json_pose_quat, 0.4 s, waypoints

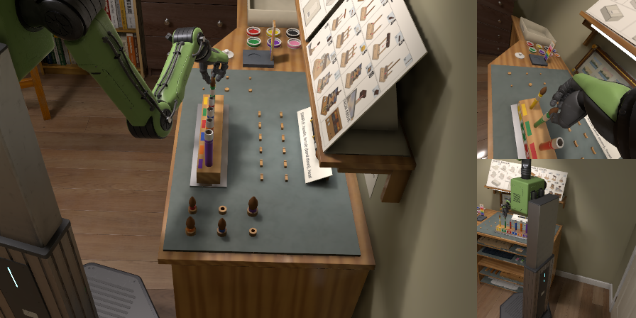R 534 -295 1023, 4 3 -100, 88 -48 2, 14, tips 14 34 123, 25 61 125, 5 65 126, -10 43 56. Base. Camera -717 -719 1972, 69 18 -70, 29 -96 4
{"arm": {"position": [0.534, -0.295, 1.023], "rotation": [0.003, -0.859, -0.511, -0.027], "gripper": 0.014, "thumb": [0.014, 0.034, 0.123], "index": [0.025, 0.061, 0.125], "middle": [0.005, 0.065, 0.126], "ring": [-0.010, 0.043, 0.056]}, "base": [0.000, 0.000, 0.000]}

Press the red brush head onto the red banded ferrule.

{"arm": {"position": [0.487, -0.341, 1.050], "rotation": [-0.077, -0.847, -0.526, -0.030], "gripper": 0.030, "thumb": [0.015, 0.025, 0.124], "index": [0.024, 0.070, 0.125], "middle": [0.006, 0.070, 0.126], "ring": [-0.010, 0.040, 0.064]}, "base": [0.000, 0.000, -0.001]}
